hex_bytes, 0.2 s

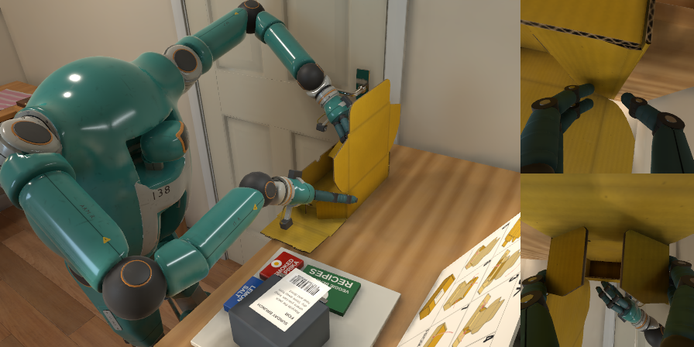R 91 580 871, 59 50 63, -77 12 63, 126, tips 0 -82 140, 12 79 143, -12 78 143. L 225 538 1014, 54 62 -56, 61 17 77, 36, tips 0 27 146, 12 -25 147, -12 -26 147. Base. Camera 1503, -5 51 86, 100 9 0

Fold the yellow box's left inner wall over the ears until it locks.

8008008008008008000008008008008008008008008008008A681C8827C176987BB9B8007F17FF80081380280081D7FF800800800
